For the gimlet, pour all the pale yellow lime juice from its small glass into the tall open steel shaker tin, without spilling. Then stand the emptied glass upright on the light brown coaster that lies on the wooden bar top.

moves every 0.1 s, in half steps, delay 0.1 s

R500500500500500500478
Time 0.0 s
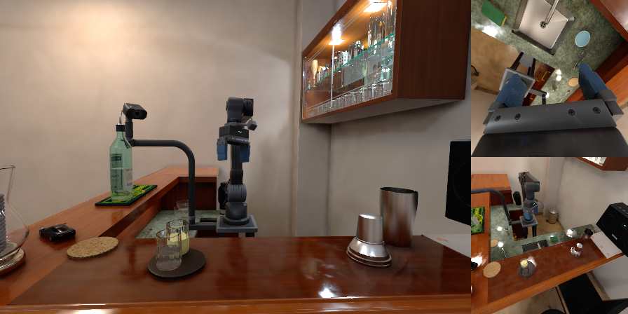C503 R504514441500598483428488431094

R502502496499500499500
R505508487497498494500
R511516471494496487500
R516524453490496480500
R518532437486496472500
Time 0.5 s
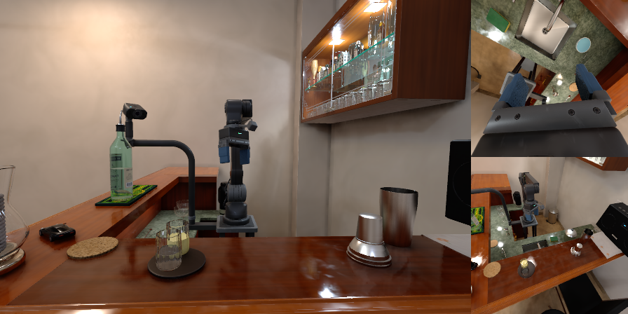C503 R506516437507598479429490430080

R517534427483498469500
R512534424480502469500
R506530421476504471500
R498528421474508472500
R488526422474512475500
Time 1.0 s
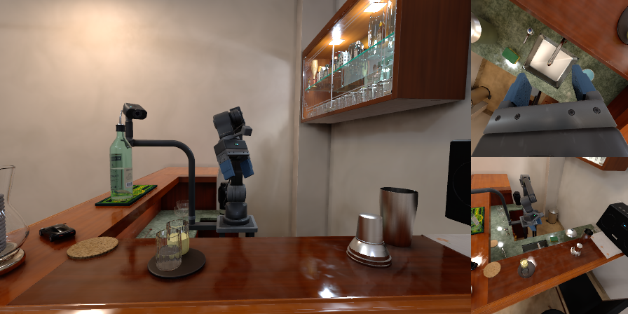C503 R509525417531587463427497432072

R479524424474516478500
R472524425475518479500
R462524429475522482500
R454524431477524483500
R445524437477526486500
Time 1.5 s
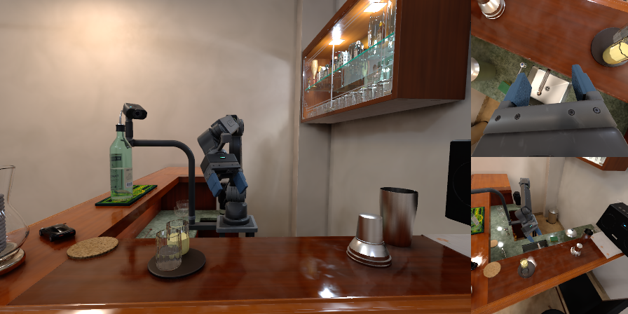C503 R501531398539569439416498445072

R438526441478530488500
R432528449481532491500
R427530456483532494500
R427530461486532494500
R429528470490532495500
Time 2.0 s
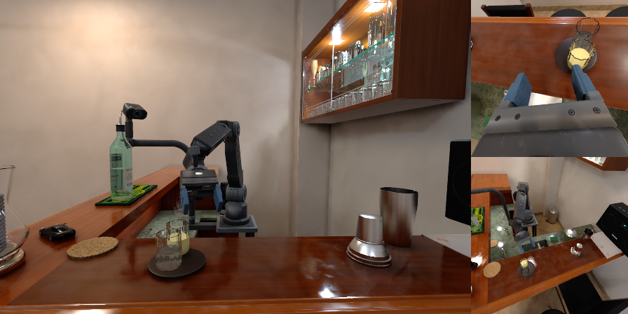C503 R484539384525554419404499470072

R441524480493524498500
R462516488494516500500
R479508495497510500500
R493504498
hold
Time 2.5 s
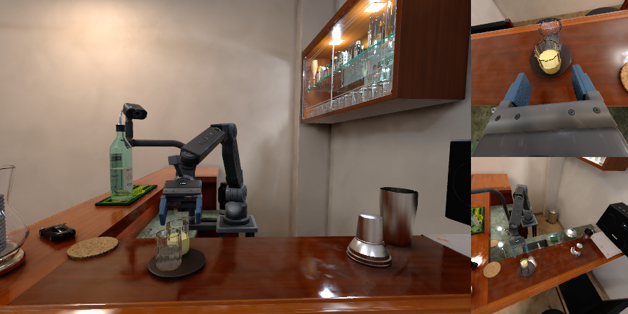C503 R473543380511549413401500487072

hold
R501500499
R503506489
R504512475
R506522456499500499500
R508528444
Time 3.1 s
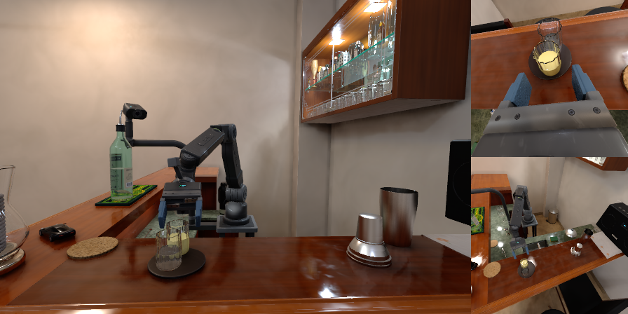C503 R473545377511549414401500487072

R508530447
R508522458500498500493
R504514472
R502508485
R500504494500502500493
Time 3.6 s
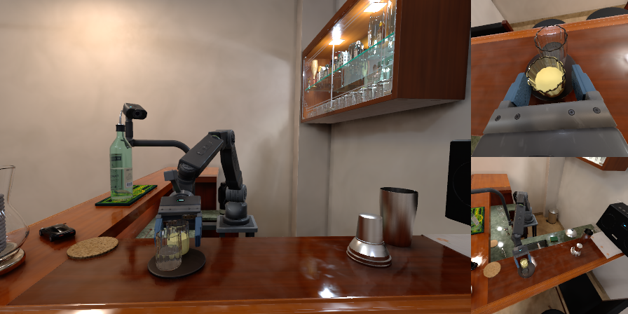C503 R475551365512549414401500486068

hold
R500500500500500500496
R500500500500500500493
R500500500500500500493
R500500500500500500493
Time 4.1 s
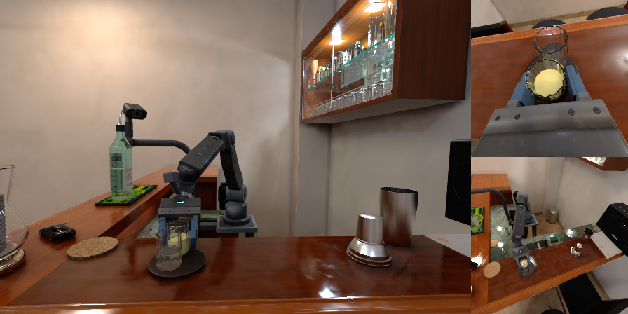C503 R475551364512549413401500487054

R500500500500500500493
R500500500500500500493
hold
hold
R500500500500500500493
R500500500500500500504
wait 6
R501494501
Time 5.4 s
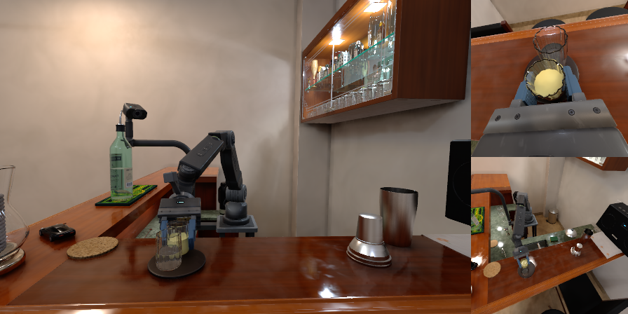C503 R475551364512549413401500487045

R503484503
R510458505
R521438508500496500500
R548424511500488500500
R573424512500478500500
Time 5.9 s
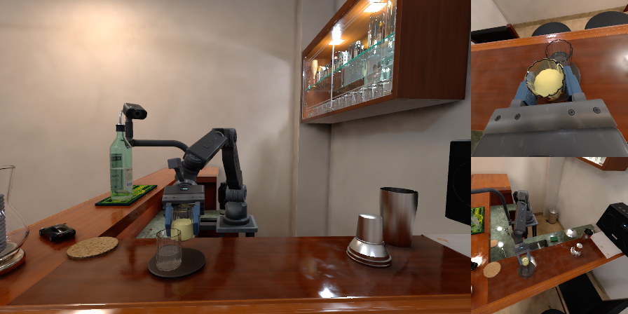C503 R478542366514549414401500484045

R596434510500470500500
R607448508499468501500
R612460506500468503500
R614468507500470506500
R614474507500474508500
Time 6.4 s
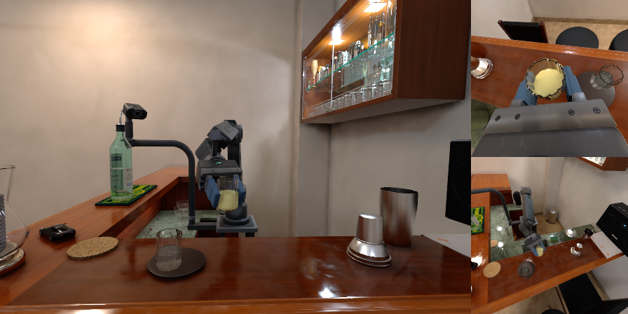C503 R502528368533549419408499462045

R616480508499476511500
R616484508499476514500
R616486505499476514500
R616490505498478513500
R616490508498478513500
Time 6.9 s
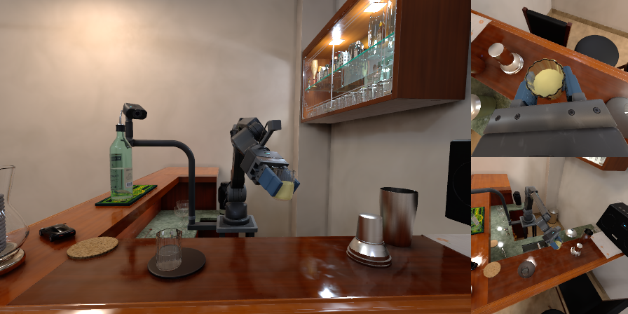C503 R536523369546554429421489440045

R616490508498478513500
R616492508497478514500
R614492509495478513500
R613490511495478513500
R611490512495478513500
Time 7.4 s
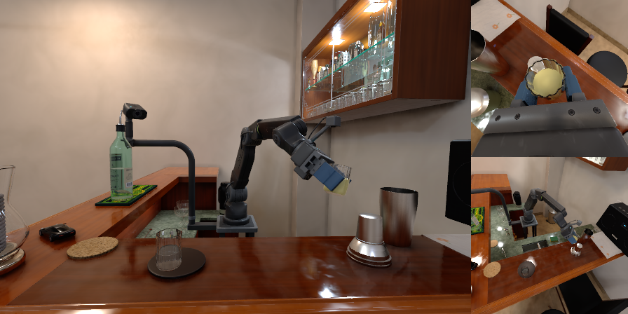C503 R566520372552558438436478426045

R607488513494482514500
R591486514494486511500
R572486513497490506500
R546488509
R528490507499498501500
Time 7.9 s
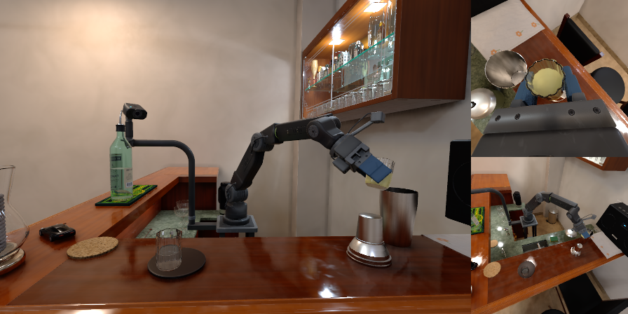C503 R590517375555561443449469419045

R511494503
R504498502
hold
hold
R500498500498500504500
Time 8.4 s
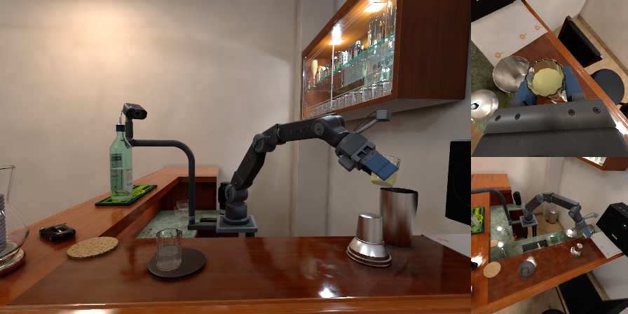C503 R593516376555561442450469419045

R500498500497500508500
R503500503494498517500
R504502504488498525500
R507502507484498530500
R508502512484498533500
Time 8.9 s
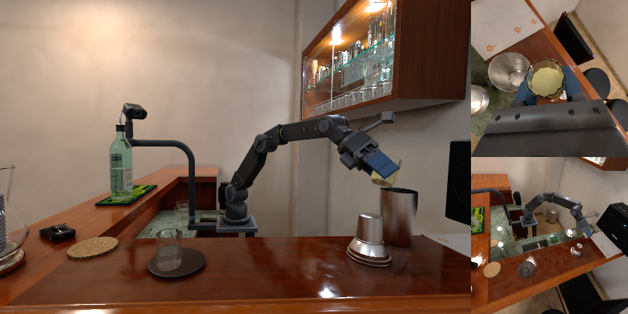C503 R593516376546564439456456421045

R511502512484498533500
R512504510484496533500
R512504508483496535500
R507502505483498535500
R504498502484498533500
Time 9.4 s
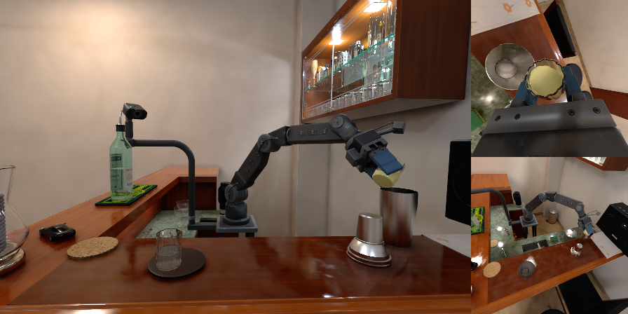C503 R596517379527566430476434429045

R500494500486498529500
R499496499486498526500
R499496499489498524500
R499498499490498522500
R499496499491498519500
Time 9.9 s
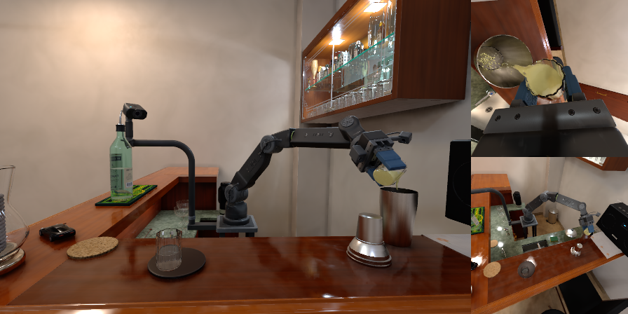C503 R596516379512562423495423437045

R499498499489498518500
R499496499489498518500
R499496499491498519500
R497498497492498518500
R499498499491498517500
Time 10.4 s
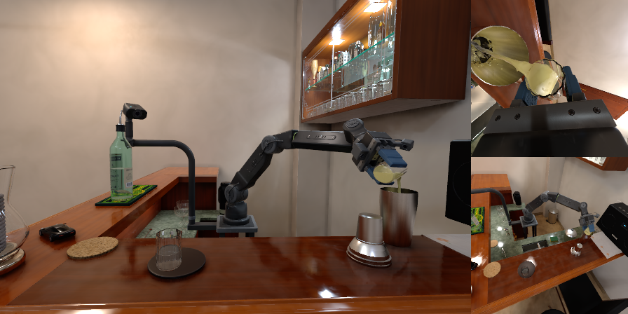C503 R596515378503556417510418444045

R499496499489500518500
R499496499491500519500
R499498499491498519500
R500498500489498518500
R500496500489498518500
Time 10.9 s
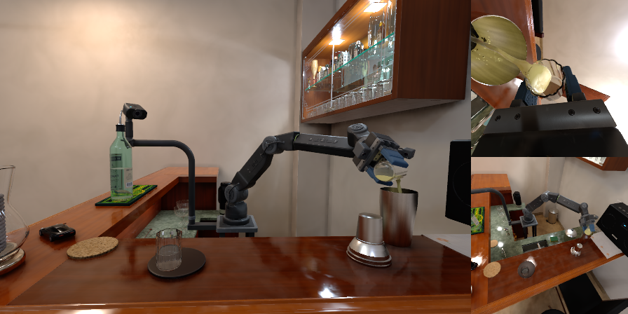C503 R595515378495549413525416452045

R500498500492500518500
R500498500491500519500
R504498502489498518500
R504498502488498519500
R506498503489498521500
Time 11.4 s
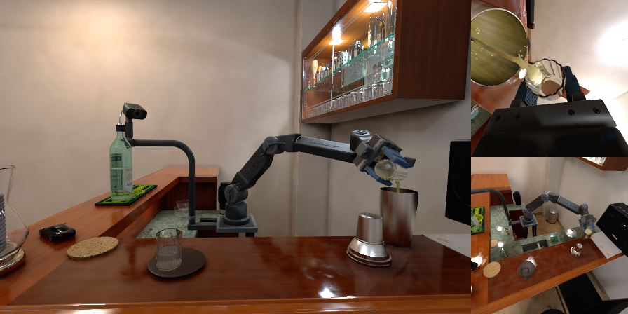C503 R596514378489539409540417460045

R506498503489500521500
R506496503489500521500
R506498503489498518500
R504496502491498517500
R504496502492500515500
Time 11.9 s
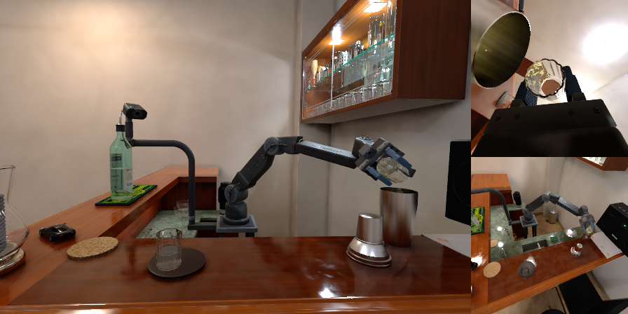C503 R597514379484527405555423469045

R504498502492500512500
R503498500494500508500
R500498500497500506500
R500498500498500504500
hold
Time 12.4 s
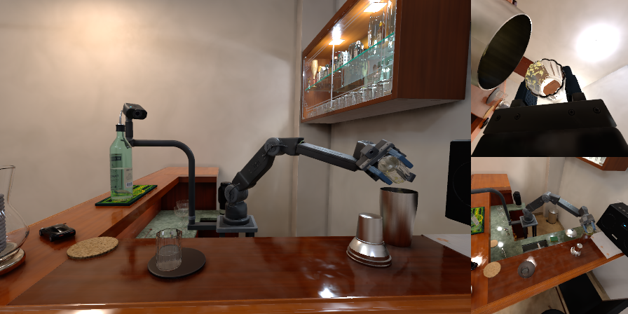C503 R598513379482521404562426472045

hold
hold
hold
hold
hold
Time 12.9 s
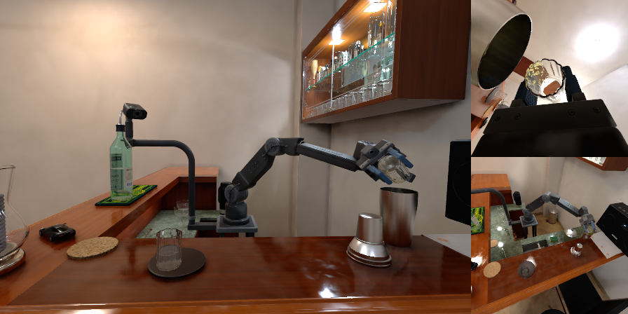C503 R598513379482521404562427472045

hold
hold
R500500500502498496500
R499502499505498490500
R494504497511496482500
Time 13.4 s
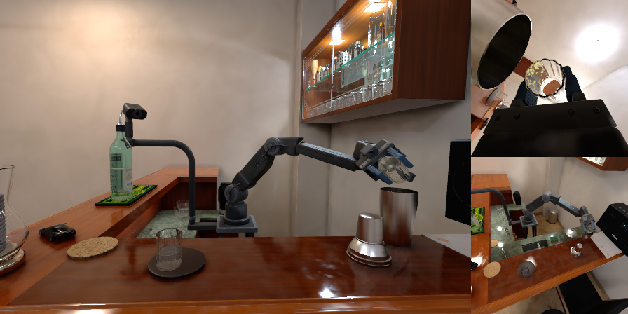C503 R598513379483522404561426472045

R492506494515496475500
R489506494518496470500
R488506492518498467500
R482508492518500467500
R478510490520502468500
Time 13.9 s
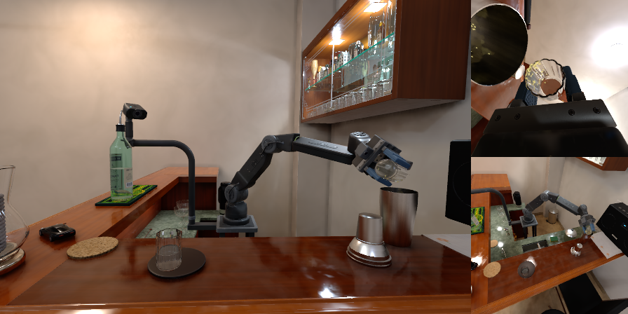C503 R595515377493539408542417462045

R472510490520504468500
R465510491518508467500
R455510489518510467500
R448510488518510467500
R437510487517512468500
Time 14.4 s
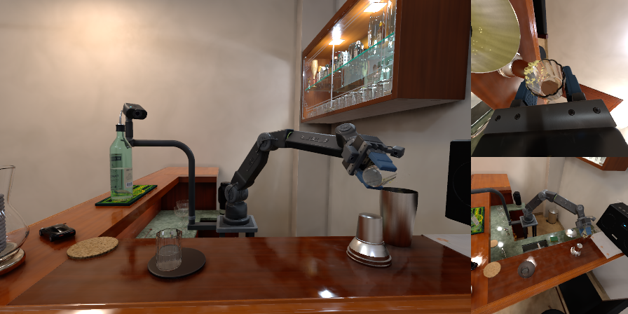C503 R586517375502555416513417446045

R427512488516514470500
R418512488514516468500
R410514487513516469500
R401512487510518469500
R394512488510520469500
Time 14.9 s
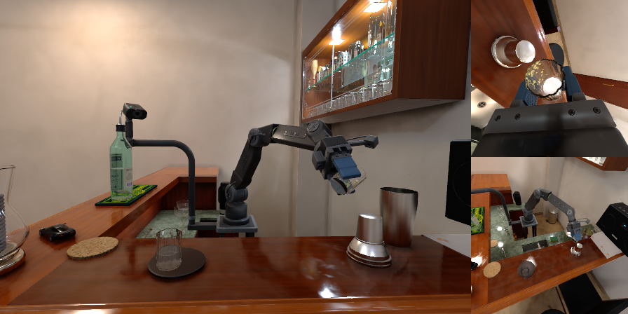C503 R565521371509563423482425436045

R393512489511520471500
R391512491508520473500
R390512492505520473500
R390514495505520473500
R390512495504520475500
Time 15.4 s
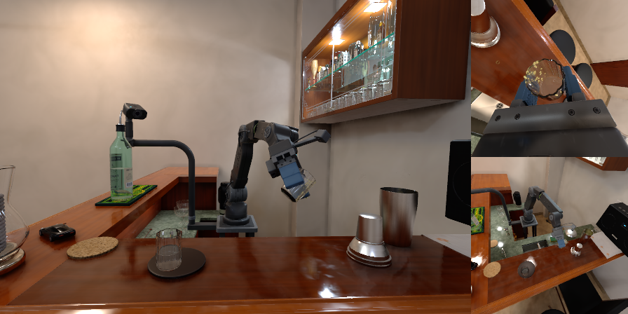C503 R536524369513566426452439437045

R391512496504520478500
R390512498503522476500
R390514498501522477500
R390514501501522477500
R390514501501522477500
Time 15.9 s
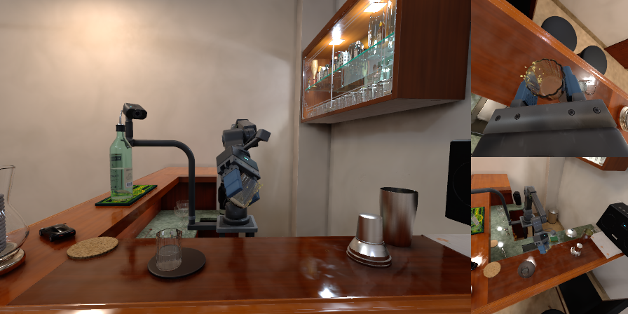C503 R507528368513565425429453448045

R390514501498524477500
R391516502497526476500
R391516505497526476500
R389516506495528477500
R392518506493528477500
